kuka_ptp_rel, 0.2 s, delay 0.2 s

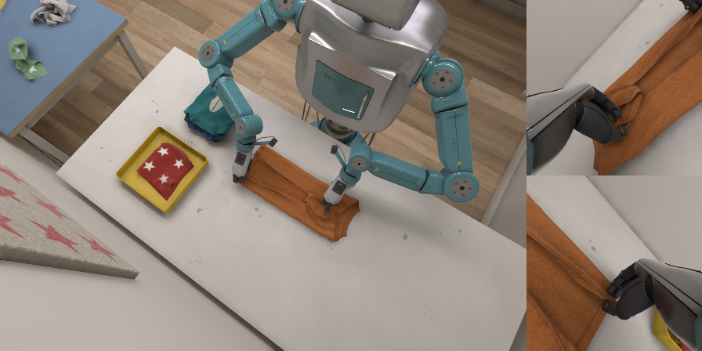R joints 55 41 -72 109 29 -72 62, 487 -152 30, -7 -1 -100, 99 11 -7, 17, tips 15 30 124, 21 63 125, 4 63 125. L joints 50 46 -75 129 20 -86 77, 398 153 41, -7 0 -100, -100 0 7, 18, tips 15 -30 124, 21 -63 125, 4 -63 125. Torso joints 309. Base. Camera 779 194 1196, -26 -23 -94, -57 82 -5

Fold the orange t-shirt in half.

R: PTP_REL {A1 -0.19, A2 0.29, A3 0.00, A4 0.46, A5 -0.13, A6 -0.08, A7 0.16}
R: GRIP(29.6)
R: SET_thumb({thumb_x -0.1, thumb_y -2.9, thumb_z 0.0})
R: SET_index({index_x 0.0, index_y 2.5, index_z 0.0})
R: SET_middle({middle_x 0.0, middle_y 3.4, middle_z 0.0})
L: PTP_REL {A1 -0.22, A2 0.12, A3 -0.08, A4 0.46, A5 -0.25, A6 -0.25, A7 0.20}
L: GRIP(29.5)
L: SET_thumb({thumb_x 0.0, thumb_y 2.9, thumb_z 0.0})
L: SET_index({index_x 0.0, index_y -3.8, index_z -0.1})
L: SET_middle({middle_x 0.0, middle_y -3.9, middle_z -0.1})
